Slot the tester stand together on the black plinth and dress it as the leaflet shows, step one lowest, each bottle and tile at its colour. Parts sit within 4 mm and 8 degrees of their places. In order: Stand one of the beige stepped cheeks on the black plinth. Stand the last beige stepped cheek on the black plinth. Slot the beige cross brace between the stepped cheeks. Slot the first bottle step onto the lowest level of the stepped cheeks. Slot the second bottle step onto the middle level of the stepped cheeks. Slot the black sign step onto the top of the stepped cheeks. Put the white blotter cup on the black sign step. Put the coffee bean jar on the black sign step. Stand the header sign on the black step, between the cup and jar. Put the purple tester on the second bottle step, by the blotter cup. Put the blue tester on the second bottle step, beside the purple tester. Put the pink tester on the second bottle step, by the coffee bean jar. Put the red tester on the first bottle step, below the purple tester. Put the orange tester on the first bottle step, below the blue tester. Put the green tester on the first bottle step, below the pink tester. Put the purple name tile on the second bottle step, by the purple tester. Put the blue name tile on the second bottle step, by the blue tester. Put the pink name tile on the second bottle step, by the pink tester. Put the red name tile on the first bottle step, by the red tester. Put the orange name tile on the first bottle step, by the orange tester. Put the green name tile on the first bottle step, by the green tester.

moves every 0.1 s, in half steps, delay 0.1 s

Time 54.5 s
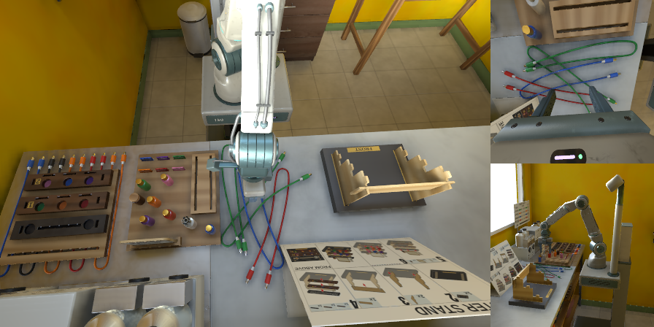C567 R502647296500600500493500600065e505538368

R385516497
R385514497
R385514497
R385516497
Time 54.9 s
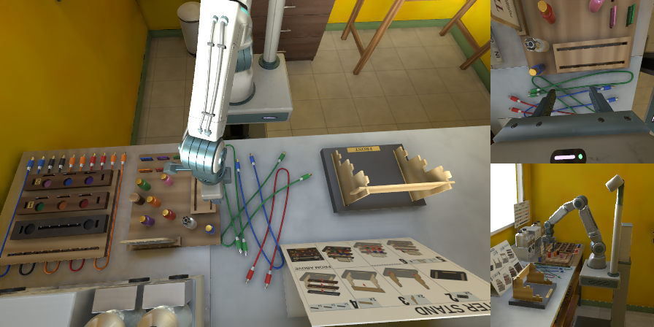C567 R478651296501600500493500600065e499539363

R385516497
R385514497
R385514497
R385514497
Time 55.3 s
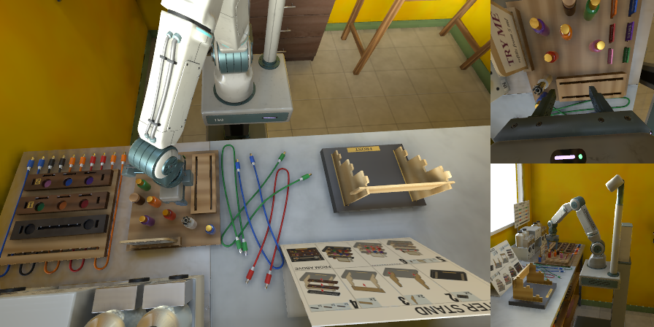C567 R454654295501600500493500600065e490543356

R385516497
R385516497
R385514497
R385514497
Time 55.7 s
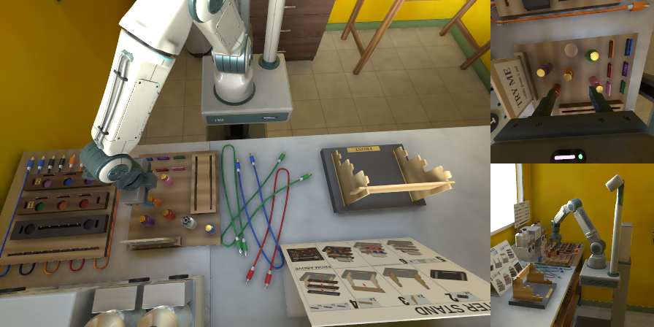C567 R430657294501600500493500600065e479549348

R384514498
R385516497
R385516497
R387516497
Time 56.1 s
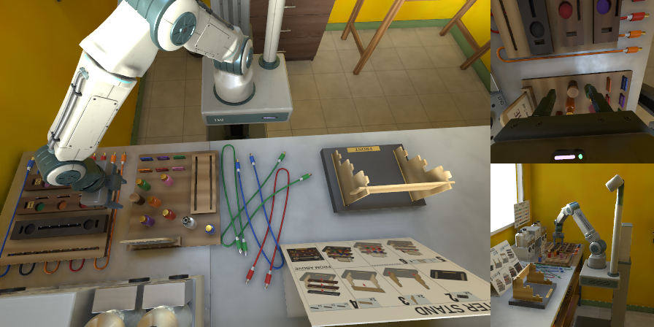C567 R405660293501600500493500600065e465558342

R387514497
R387514497
R385516497
R387518497499500502500
